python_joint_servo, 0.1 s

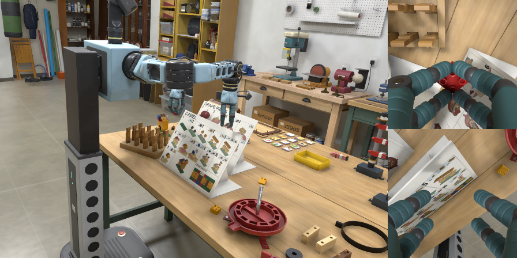R joints 59 101 -57 118 96 -89 149, 352 -443 1102, 1 0 -100, -65 -76 0, 45, tips 19 -31 131, 19 31 131, -19 30 131, -19 -31 131. L joints 79 25 -91 102 79 -87 -80, 422 38 1003, 0 0 -100, 92 39 0, 0, tips 19 7 130, 19 -8 130, -19 -8 130, -19 9 130. Torso joints 807. Base. Camera -543 -1379 1501, 58 75 -33, 80 -59 7
right.servo_j([1.037, 1.762, -1.003, 2.056, 1.670, -1.557, 2.598])
right.gripper.move(0.045)
right.move_thumb(0.019, -0.031, 0.131)
right.move_index(0.019, 0.031, 0.131)
right.move_middle(-0.019, 0.030, 0.131)
right.move_ring(-0.019, -0.031, 0.131)
left.servo_j([1.380, 0.443, -1.583, 1.776, 1.380, -1.516, -1.399])
left.gripper.move(0.000)
left.move_thumb(0.019, 0.007, 0.130)
left.move_index(0.019, -0.008, 0.130)
left.move_middle(-0.019, -0.008, 0.130)
left.move_ring(-0.019, 0.009, 0.130)
torso.move(0.807)
base.move(0.000, 0.000, 0.000)

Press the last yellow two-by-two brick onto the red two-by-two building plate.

right.servo_j([1.036, 1.744, -1.000, 2.045, 1.663, -1.566, 2.602])
right.move_middle(-0.019, 0.031, 0.131)
left.servo_j([1.378, 0.441, -1.582, 1.762, 1.382, -1.513, -1.411])
left.move_thumb(0.018, -0.003, 0.125)
left.move_index(0.019, 0.009, 0.121)
left.move_middle(-0.019, 0.009, 0.121)
left.move_ring(-0.019, -0.008, 0.121)
